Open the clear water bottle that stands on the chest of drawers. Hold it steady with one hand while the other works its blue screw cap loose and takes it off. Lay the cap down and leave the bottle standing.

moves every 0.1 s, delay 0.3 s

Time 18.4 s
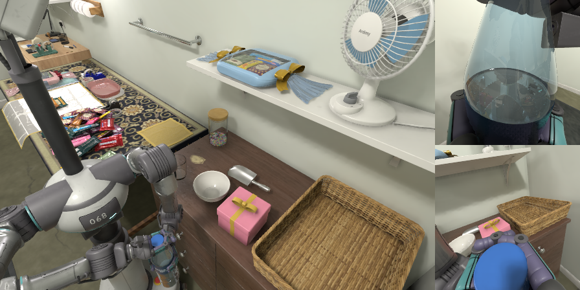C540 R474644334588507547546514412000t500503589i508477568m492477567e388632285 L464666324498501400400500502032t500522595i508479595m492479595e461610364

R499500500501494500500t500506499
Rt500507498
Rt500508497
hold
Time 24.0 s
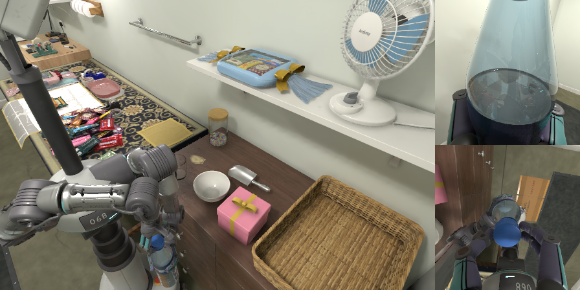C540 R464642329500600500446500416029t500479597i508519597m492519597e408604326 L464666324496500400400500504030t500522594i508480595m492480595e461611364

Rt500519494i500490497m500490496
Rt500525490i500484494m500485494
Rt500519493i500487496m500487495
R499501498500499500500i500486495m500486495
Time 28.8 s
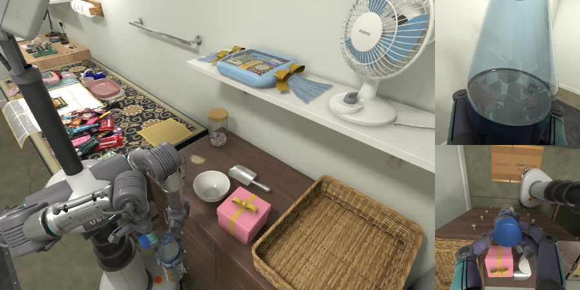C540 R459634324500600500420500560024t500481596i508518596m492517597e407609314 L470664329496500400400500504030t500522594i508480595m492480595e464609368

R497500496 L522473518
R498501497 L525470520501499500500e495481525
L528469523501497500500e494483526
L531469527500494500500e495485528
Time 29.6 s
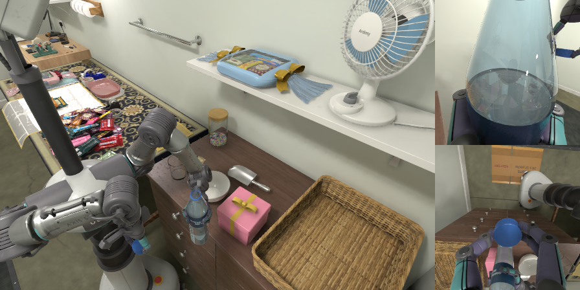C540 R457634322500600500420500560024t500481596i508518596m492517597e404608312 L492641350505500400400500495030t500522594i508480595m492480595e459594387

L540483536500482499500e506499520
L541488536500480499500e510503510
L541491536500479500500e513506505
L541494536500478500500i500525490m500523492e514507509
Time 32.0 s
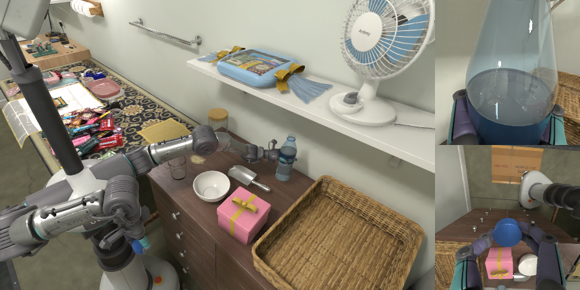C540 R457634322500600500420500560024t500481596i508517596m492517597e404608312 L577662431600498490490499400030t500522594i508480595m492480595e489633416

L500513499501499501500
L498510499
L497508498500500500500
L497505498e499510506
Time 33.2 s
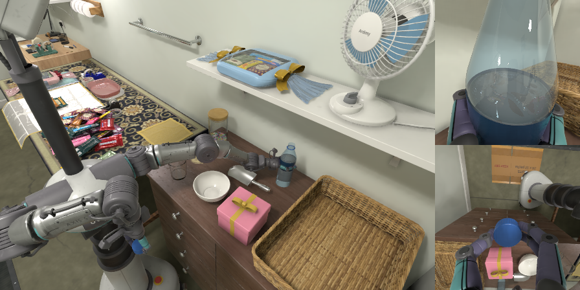C540 R457634322500600500420500560024t500481596i508517596m492517597e404608312 L579672433600498494494499400030t500522594i508480595m492481595e489643420

R501500499
hold
hold
hold
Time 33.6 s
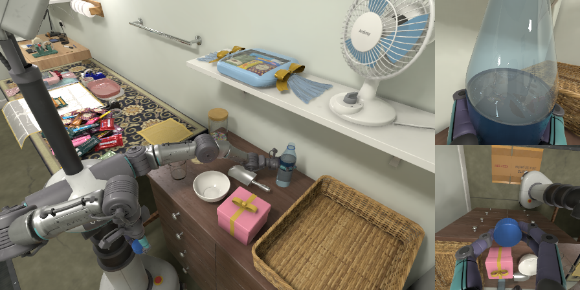C540 R457633322500600500420500560024t500481596i508517596m492517597e404608312 L579672433600498494494499400030t500522594i508480595m492481595e489643420

L498499498
hold
hold
hold
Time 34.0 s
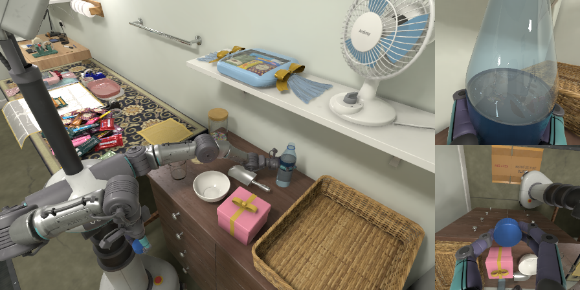C540 R457633322500600500420500560024t500481596i508517596m492517597e404608312 L579672433600498494494499400030t500522594i508480595m492481595e489643420

hold
hold
hold
hold
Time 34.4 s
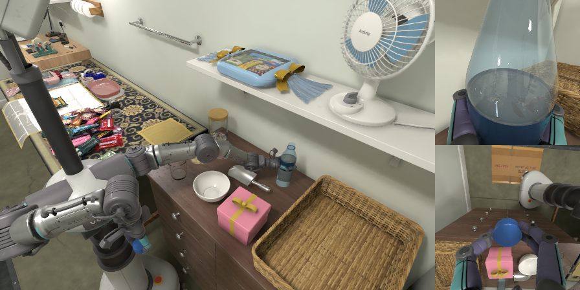C540 R457633322500600500420500560024t500481596i508517596m492517597e404608312 L579672433600498494494499400030t500522594i508480595m492481595e489643420

hold
R499502499501501499500 L496500498t500486496i500513496m500512497
R499502499502502498500 L496501498t500499500i500501500m500501500
R499503499504504497500 L496501498t500501500i500499500m500499500
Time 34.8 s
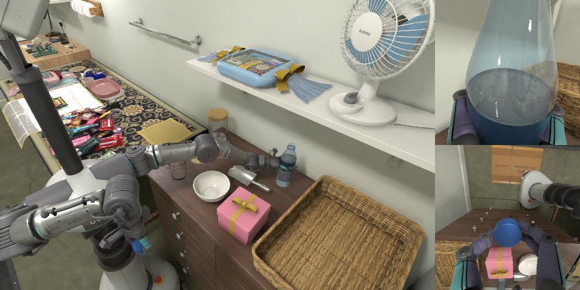C540 R457633322500600500420500560024t500481596i508517596m492517597e404608312 L579672433600498494494499400030t500522594i508480595m492481595e489643420

R499504499505506495500 L496501498e498503508
R499506500507508493500 L496501499t500498500i500501500m500501500
R499507500509510492500 L495501499i500501500m500501500
R499508500512513491500 Lt500501500i500497500m500497500
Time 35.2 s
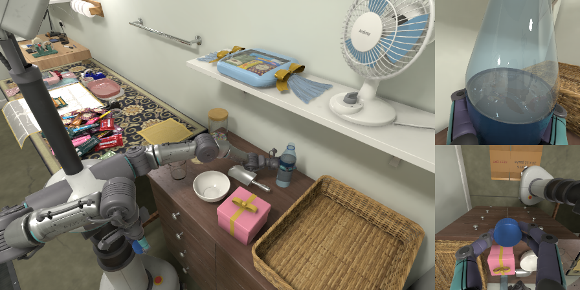C540 R457634323505600504424501565024t500481596i508517596m492517597e402608309 L578672433600498494494499400038t500527595i508477595m492477595e489643421

R499509500514514489500 L495501498t500505501i500491501m500491501
R499510500517516488500 L495501499t500510501i500486501m500486501
R498511501520517488500 L495501499t500514500i500481500m500481500
R498512501522517489500 L495500498t500517498i500483499m500483499
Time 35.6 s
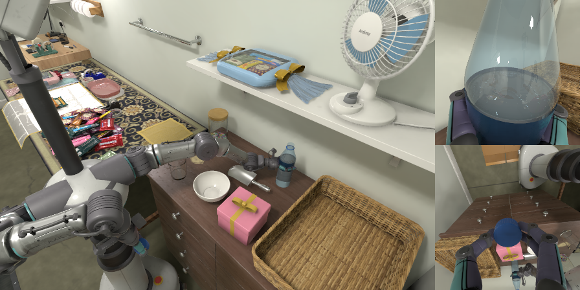C540 R457637324520596519437498578024t500481596i508517596m492517597e395609301 L578672433600498494494499400045t500530595i508474596m492474596e489642422

R499513502524517490500 L495499498t500516498i500488500m500488500
R499513502525517490500 L495499498t500510499i500492500m500492500
R499513502526516491500 L494499498t500503501
R500512502528514492500 L492497498
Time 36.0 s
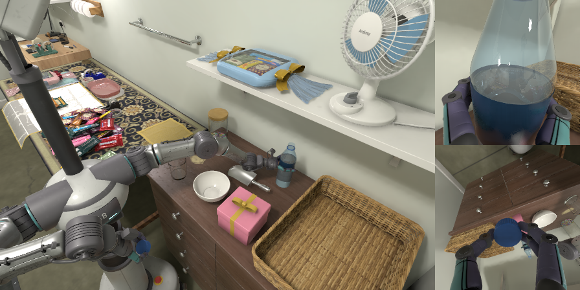C540 R457642325543581540457479588024t500481596i508517596m492517597e384615291 L576672433600498494494499400082t500547595i508454596m492454596e488641423

R501512502529512492500 L490494498
R501513503529511493500 L485492499t500499501
R501512504529509494500 L480490499
R502512504530507494500 L475487499
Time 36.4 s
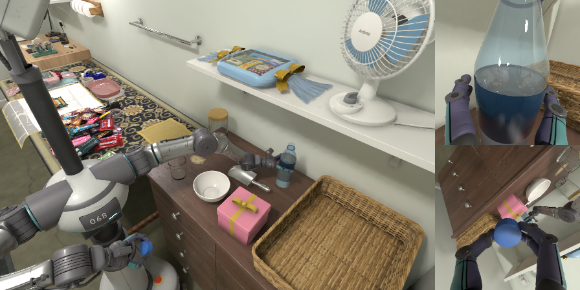C540 R457647327561554557472448580024t500481596i508517596m492517597e377626284 L574671433600498494494499400083t500551596i508450596m492450596e487637425

R503512504531506495500 L472485499
R504511505531504495500 L470483497500501500500
R505509506531502495500 L467482493501503501500t500498500i500503501m500503501e490471493
R505508507531500496500 L461479483502506501500t500494500i500506501m500506501
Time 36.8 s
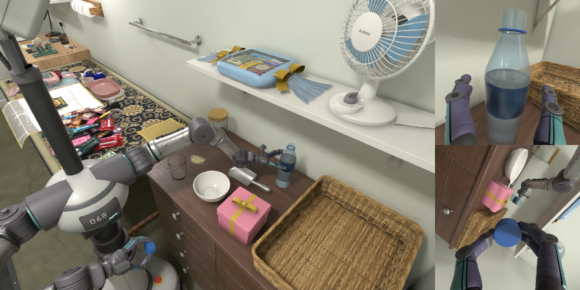C540 R458651330572521566475419552024t500481596i508517596m492517597e374643280 L564666433600498494494499400083t500550596i508450596m492450596e484625426

R506507507530499496500 L455478473502510501500t500491500i500510501m500510501e485466482
R506505506527498496500 L454480465503513501500t500490500i500511500m500511500e484470477
R506503505523497496500 L456482460505516501500t500490499i500510499m500510499e485476473
R506501503520496496500 L458485457506520502500t500492499i500510499m500510499e486480473
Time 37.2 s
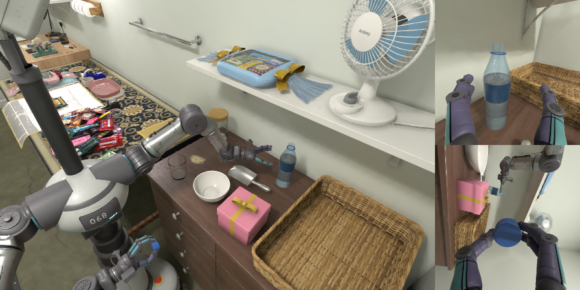C540 R460653334573485567470405511024t500481596i508517596m492517597e376668285 L547657427599499485485501401078t500545597i508456597m492456597e477609420

R505500503517496497500 L459487455506524502500t500493500i500509500m500509500e488485471
R504500502514497498500 L459488455507527502500t500495500i500505500m500505500e488489472
R503500501510497498500 L460489454508530503500t500495500i500504500m500504500e486490478
R501500500507498498500 L461490454509533503500t500497501i500507500m500507500e486491483
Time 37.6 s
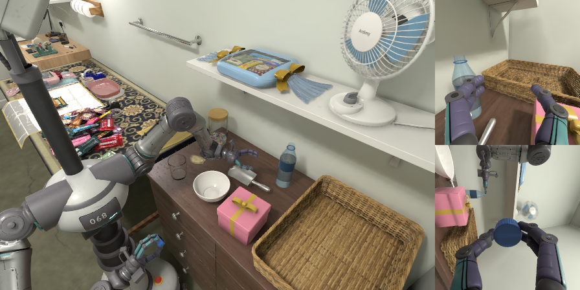C540 R462653336568462562466408480024t500481596i508517596m492517597e380683295 L529650408590504457457508410055t500534596i508468597m492468597e470599406

R501501500504499499500 L461491454509535503500t500504500i500501500m500501500e486493485
R501501499502499500500 L461492454509536503500t500501500e485494484
L460494453510536503500t500498499i500498500m500498500e485496483
L460495453510536503500t500487499i500508499m500508499e485497481
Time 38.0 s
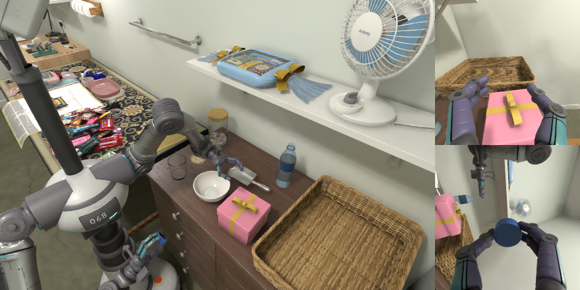C540 R463653337565453559465412469024t500481596i508517596m492517597e381687300 L511645388560515421420515442046t500531597i508474597m492474597e463594395

L461496454510536503500t500499500i500499500m500499500e485497485
L462498456509536503500t500499500i500499500m500499500
L464500459509535503500t500503500
L468502464509534503500t500501500
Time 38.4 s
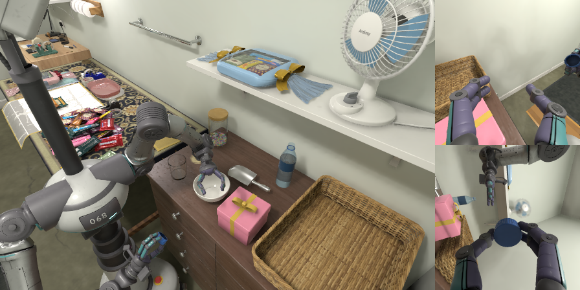C540 R463653337565453560465412468024t500481596i508517596m492517597e382687300 L494643368510530405401515494038t500526596i508476597m492476597e454592385

L472504468509532503500e501504492
L476506472508528502500e504503497
L479507476506524502500e506503500
L483507481505519502500e507504499
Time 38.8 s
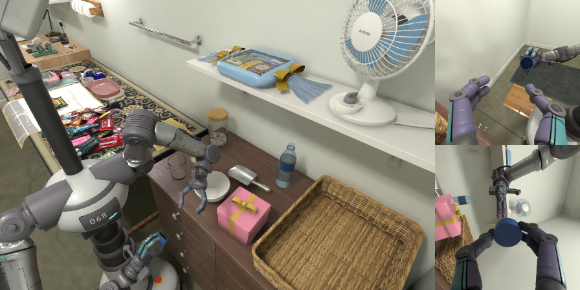C540 R463653337565453560465412468024t500481596i508517596m492517597e382687300 L479644353462542418411508545045t500529596i508472597m492472597e450594378

L488506486504514501500e508503499
Rt500523491i500480491m500480491 L492505490502510500500e507502500
L495504494501506501500
L498502496
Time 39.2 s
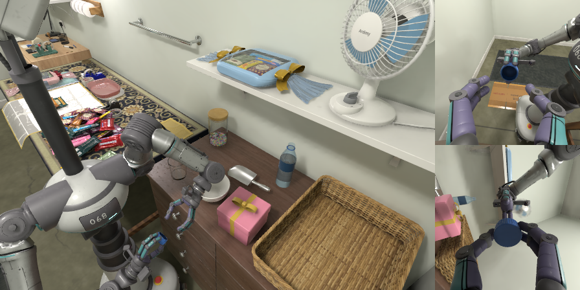C540 R463653337565453560465412468024t500481596i508517596m492517597e382687300 L471647345439547436429501570045t500529596i508472597m492472597e451595376

hold
L500501498
hold
Rt500525490i500482493m500482493 L500501498t500499500i500501500m500501500
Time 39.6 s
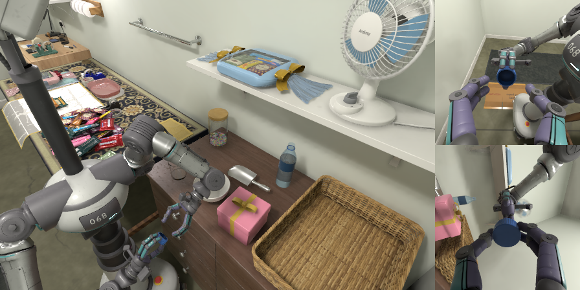C540 R463653337565453560465412468024t500480596i508516595m492516596e382687300 L470647343435547440433500574045t500529596i508472597m492472597e452596376

L497503495
L493506491
L490509488e500500501
L489510487e502499504
L492507490e502499503
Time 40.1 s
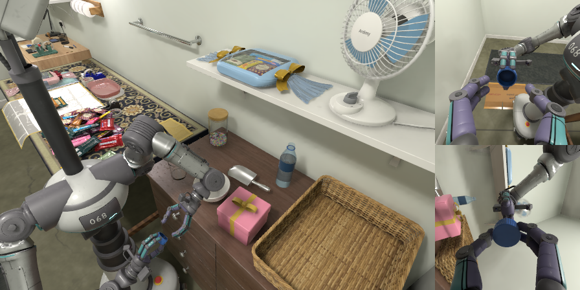C540 R463653337565453560465412468024t500480596i508516595m492516596e382687300 L469648342435547440432500574044t500528596i508473597m492473597e451596375

L495504493e502499501
hold
hold
L500501498
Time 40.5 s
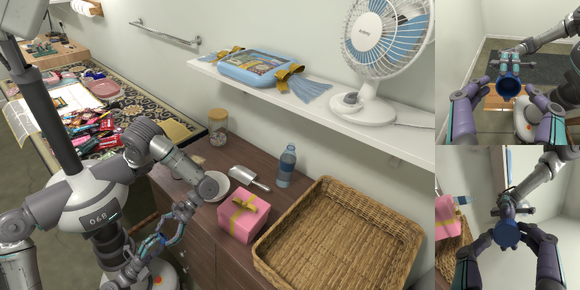C540 R463653337565453560465412468024t500480596i508516596m492516596e382687300 L465651338435547440432500574044t500528596i508473597m492473597e451596374

Lt500497500i500504500m500504500
Lt500495500i500505500m500505500
Li500505500m500505500
Lt500495500i500505500m500505500
Lt500495500i500505500m500505500
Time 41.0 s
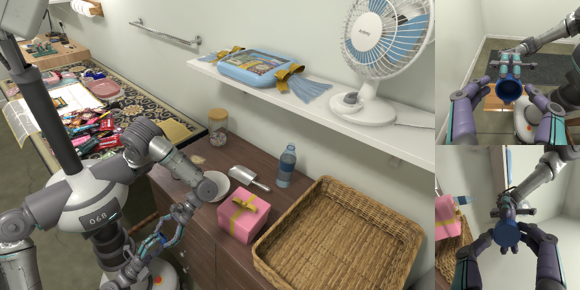C540 R463653337565453560465412468024t500480596i508516596m492516596e382687300 L465652338435547440432500574039t500526596i508475597m492475597e451596374

Lt500495500i500505500m500505500
Lt500500499i500505500m500505500
Lt500501500i500505500m500505500
Li500505500m500501500
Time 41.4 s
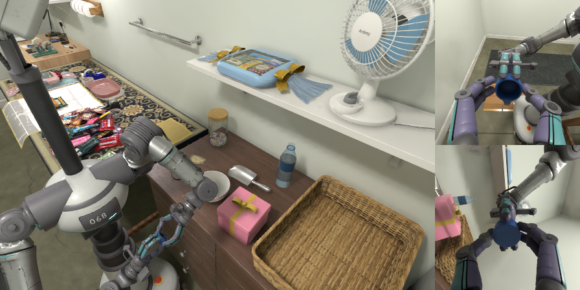C540 R463653337565453560465412468024t500480596i508516596m492516596e382687300 L465652338435547440432500574030t500522596i508481597m492481597e451596374

Li500505500
Lt500494499i500503499m500504499
Lt500487496i500508497m500510497
Lt500484495i500510496m500512496
Li500511496
Li500511496m500512496
Rt500525489m500482493
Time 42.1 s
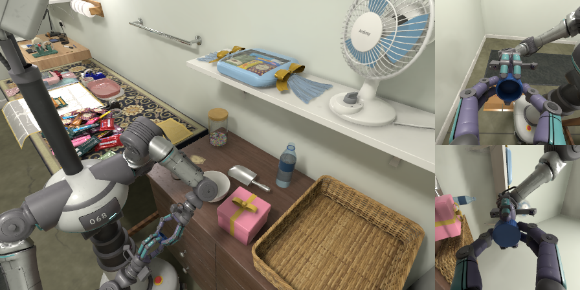C540 R463653337565453560465412468024t500480596i508516596m492516596e382687300 L465652338435547440432500574026t500521596i508485597m492484597e451596374

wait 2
Rt500514496i500491497m500491497
Rt500500501i500499500m500499500
Rt500499500i500501500m500501500
hold
Rt500500499i500501500m500501500
Rt500500499m500501500
Rt500496500i500505500m500505500
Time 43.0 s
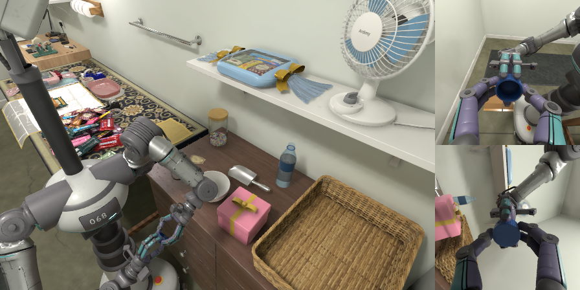C540 R463653337565453560465412468028t500478597i508518596m492517596e382687300 L465652338435547440432500574026t500521596i508485597m492484597e451596374

Rt500492499i500510500m500509500
Rt500494500i500508501
Rt500497500
hold
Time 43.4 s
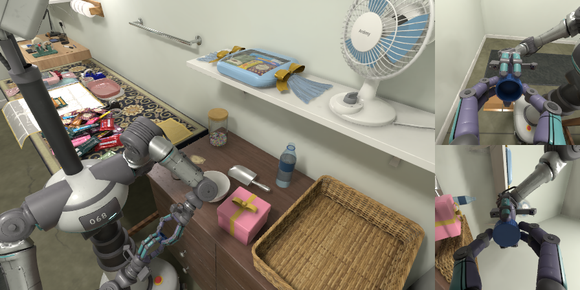C540 R463653337565453560465412468033t500476596i508520596m492520596e382687300 L465652338435547440432500574026t500521596i508485597m492484597e451596374

hold
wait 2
R499502497 L501500500
R497503496 L503499501
R493505493 L505498505501500499500
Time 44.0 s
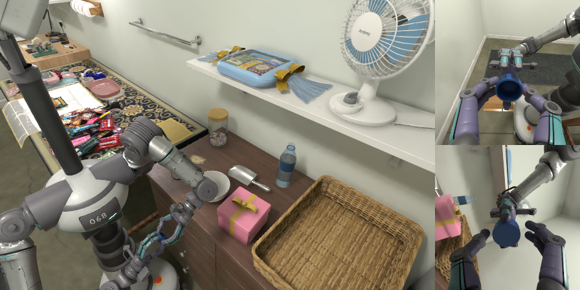C540 R463653337565453560465412468044t500472596i508527597m492527596e382687300 L465652338435547440432500574026t500521596i508485597m492484597e451596374

R490507490 L508497510
R488509488 L512496516502500498500
R486511487 L515496522504500496500
R486510487 L516497529506500494500
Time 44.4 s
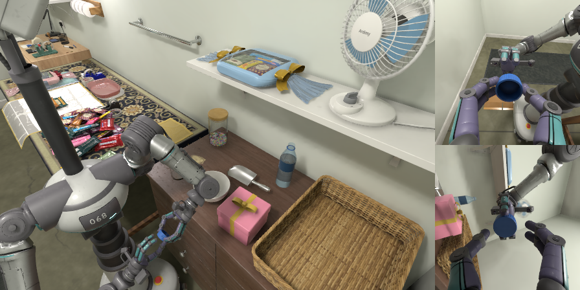C540 R460654335565453560465412468044t500472596i508527597m492527596e378687299 L467651341435548440432500574026t500521596i508485597m492484597e452596376

R488509488 L517498536507500492500e503495514
R491508490 L519498542509500491500e503495515
R494506493 L520499548510500489500e504495517
R497503496 L520501552511500488500
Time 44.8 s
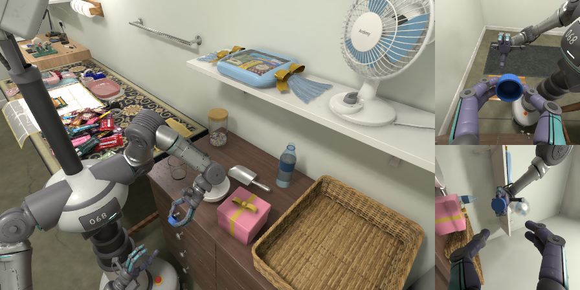C540 R455658330565453560465412468044t500472596i508527597m492527596e372688299 L474649354440557444432500573026t500521596i508485596m492484597e453593381

L519502554512500488500t500485495i500511496
R500501498 L517503554512500488500t500483495i500513496m500514496
L516506555512500487500t500481493i500514495m500515495e508501510
L515507555512500487500t500480493i500515495m500516495e511504503
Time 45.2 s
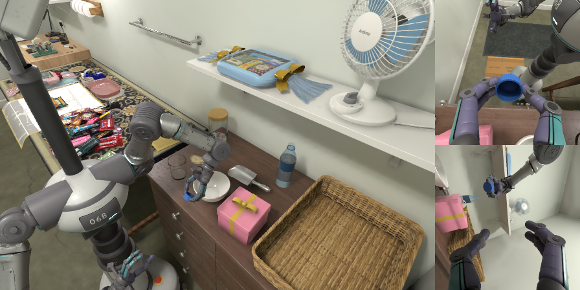C540 R453660328565453560465412468044t500472596i508527597m492527596e370688298 L482650377451575455432500573025t500521596i508485596m492484597e454591388

L513508554512500487500e514505504
L512511555512499487500e515504513
L510514555512499487500e515503521
L509517553511500488500e514503525
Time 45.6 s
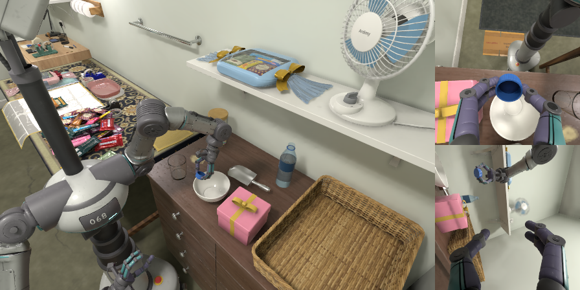C540 R453660328565453560465412468044t500472596i508527597m492527596e370688298 L488653403467589469431500573025t500521596i508485597m492484597e457592390

L507520550511500488500e517506522
L506522547511500488500e520509519
L504525543510499490500e519509524
L503528537508499492500t500483494i500513495m500514495e516510530
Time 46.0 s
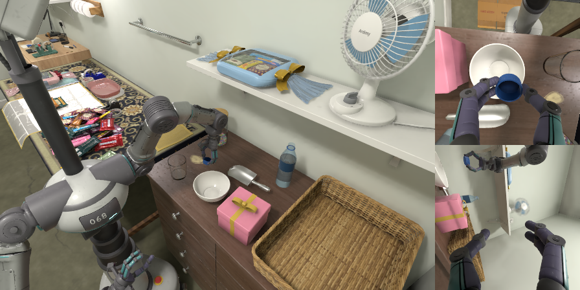C540 R453660328565453560465412468044t500472596i508527597m492527596e370688298 L492660427485598485431500572025t500521596i508485597m492484597e461593397

L502530531506500493500t500486496i500511496m500511496e515511532
Re503503504 L501531525504500495500e515513532
L500532520503500497500e515516530
L500531515502500498500e517520523
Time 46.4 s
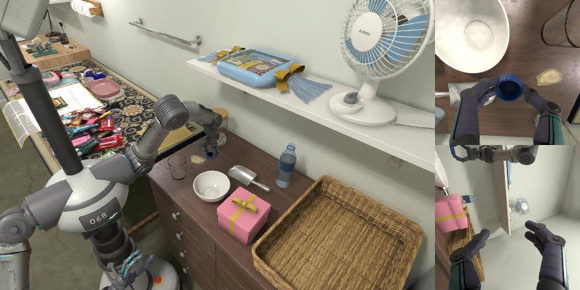C540 R453660328565453560465412468044t500472596i508527597m492527596e370688298 L494672445497600497430500572025t500521596i508485597m492484597e467596407

L500530510e517521520
L499528506
L499525503
L500521501
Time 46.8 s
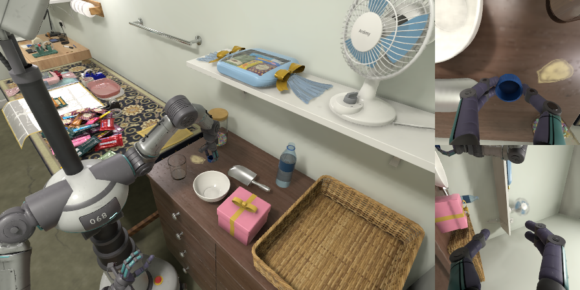C540 R453660328565453560465412468044t500472596i508527597m492527596e370689299 L494685452500600500430500572025t500521596i508485597m492484597e473603416

L500518500
L499515499
L499512499
L500509499
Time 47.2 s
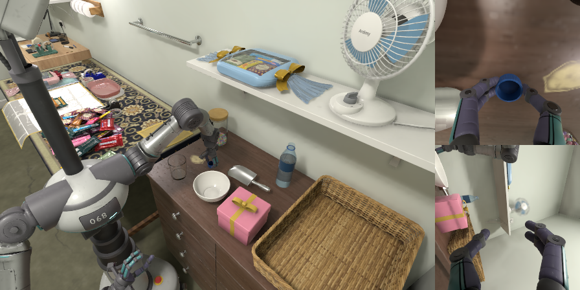C540 R453660328565453560465412468044t500472596i508527597m492527596e370689299 L493695454500600500430500572025t500521596i508485597m492484597e476608422

L500506498
L500503498
Lt500483495m500512497
Lt500481494i500512496m500513496
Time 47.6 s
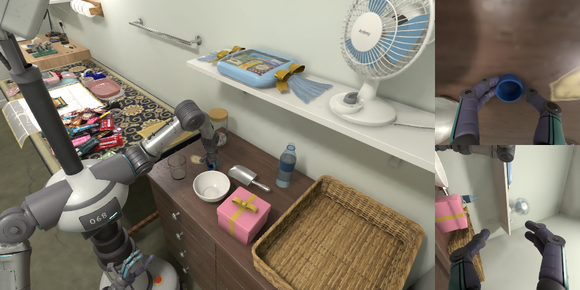C540 R453660328565453560465412468044t500472596i508527597m492527596e370689299 L493699454501600500430500572025t500521596i508485596m492484596e477610424

Lt500479492i500514495m500515495
Lt500480493
L500500499
hold
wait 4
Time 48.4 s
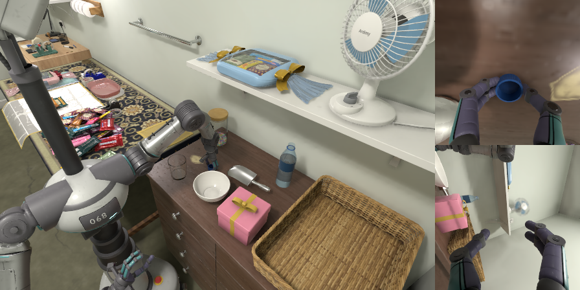C540 R453660328565453560465412468044t500472596i508527597m492527596e370689299 L493699454501600500430500572027t500523596i508485596m492484597e477610424

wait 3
Lt500489497i500507498m500508498
Lt500501500i500501500m500501500
Li500499500m500499500
hold
Lt500500499i500499500m500499500
Lt500501500i500499500m500499500
Lt500505500i500495500m500495500
Lt500509500i500488500m500489500
Lt500509500i500487500m500488500
Lt500505500
Lt500501500
hold
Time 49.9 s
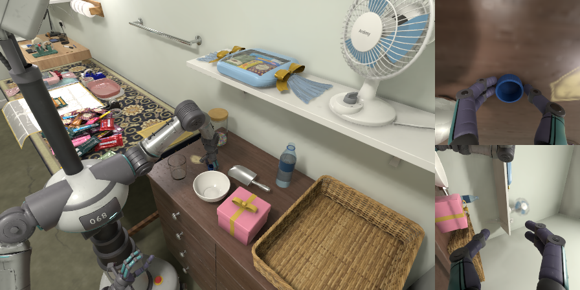C540 R453660328565453560465412468044t500472596i508527597m492527596e370689299 L493699454500600500430500572041t500529596i508477597m492477597e477611424

hold
hold
L499498498
L499495498
L499489497
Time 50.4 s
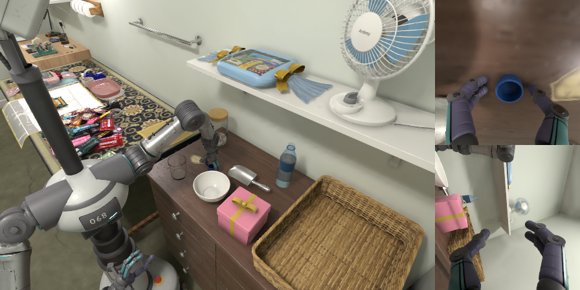C540 R453660328565453560465412468044t500472596i508527597m492527596e370689299 L493699454500600500430500572050t500532596i508470596m492470597e477610424

L499479497
L499469496
L497461494
L495457491
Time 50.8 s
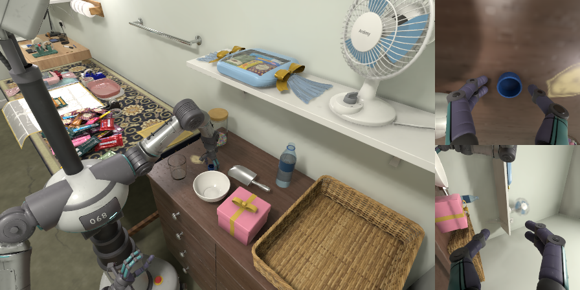C540 R453660328565453560465412468044t500472596i508527597m492527596e370689299 L493694454500600500430500572050t500532595i508470596m492470597e475607421

L494457489
L493461487e487487480
L493468486
L494477488
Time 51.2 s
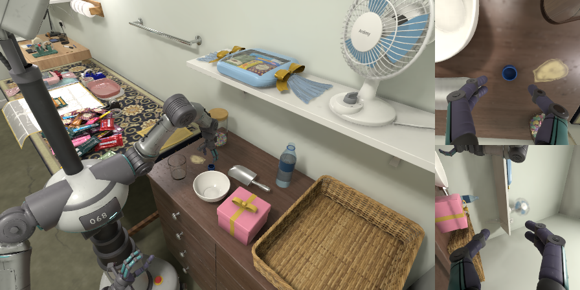C540 R453660328565453560465412468044t500472596i508527597m492527596e370689299 L492676451501600500430500572050t500532595i508470596m492470597e469598411

L495486492
L497493494
hold
hold
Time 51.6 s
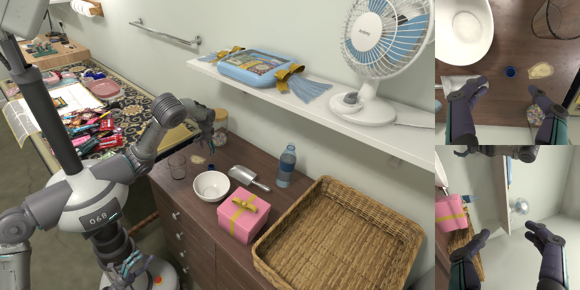C540 R453660328565453560465412468044t500472596i508527597m492527596e370689299 L489665447500600500430500572050t500532595i508470596m492470597e463594403

hold
hold
hold
hold
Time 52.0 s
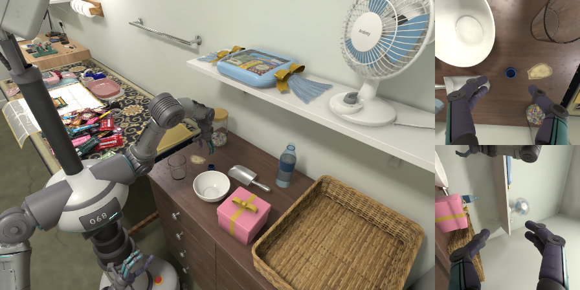C540 R453660328565453560465412468044t500472596i508527597m492527596e370689299 L489665446500600500430500572050t500532595i508470596m492470597e463594403

hold
hold
hold
hold
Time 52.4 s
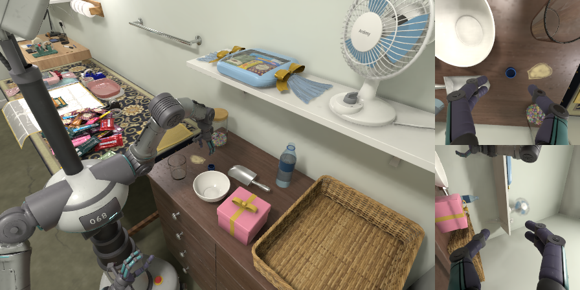C540 R453660328565453560465412468044t500472596i508527597m492527596e370689299 L489665446500600500430500572050t500532596i508470596m492470597e463594403

hold
hold
hold
hold
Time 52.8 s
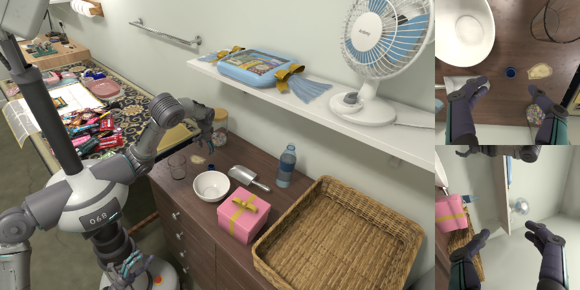C540 R453660328565453560465412468044t500472596i508527597m492527596e370689299 L489665446500600500430500572050t500532595i508470596m492470597e463594403

done
